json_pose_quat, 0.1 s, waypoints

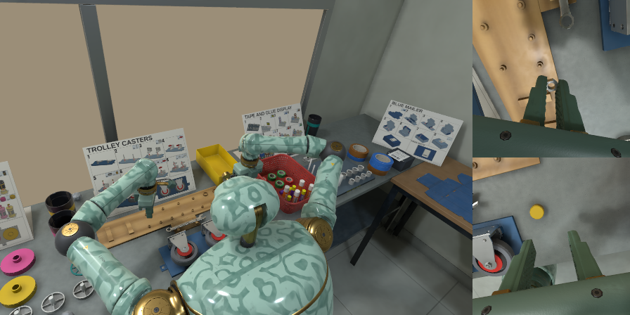R 469 -254 176, 1 0 -100, -1 -100 0, 40. L 568 109 111, 1 0 -100, -88 47 -1, 12. Base. Camera -184 315 926, 64 -50 -58, -55 -83 10
{"right": {"position": [0.469, -0.254, 0.176], "rotation": [0.001, -1.000, 0.004, -0.004], "gripper": 0.040}, "left": {"position": [0.568, 0.109, 0.111], "rotation": [0.005, -0.514, 0.858, -0.004], "gripper": 0.012}, "base": [0.000, 0.000, 0.000]}

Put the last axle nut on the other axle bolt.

{"right": {"rotation": [0.002, -1.000, 0.010, -0.006]}, "left": {"position": [0.500, 0.084, 0.113], "rotation": [0.001, -0.762, 0.647, 0.002], "gripper": 0.000}, "base": [0.000, 0.000, 0.001]}
